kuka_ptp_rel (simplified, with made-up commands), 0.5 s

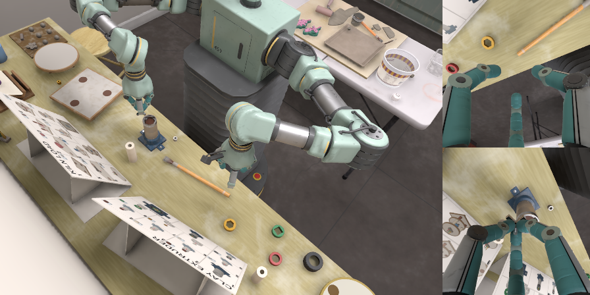R joints 100 28 -93 115 -115 106 118, 426 -82 166, 1 0 -100, -42 91 -1, 3, tips 0 -11 146, 8 4 146, -8 5 147. L joints 109 62 -98 122 -115 114 -63, 400 300 194, 0 0 -100, 8 -100 0, 52, tips 0 34 147, 29 -17 147, -30 -17 147. Torso joints 366. Base. Camera 807 523 989, -46 -32 -83, -68 73 10

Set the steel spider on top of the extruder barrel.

R: PTP_REL {A1 -0.47, A2 -2.49, A3 0.87, A4 -0.34, A5 -0.02, A6 0.39, A7 5.66}
R: GRIP(0.0)
L: PTP_REL {A1 0.01, A2 -0.06, A3 0.02, A4 0.04, A5 0.00, A6 0.02, A7 0.09}
L: GRIP(52.0)
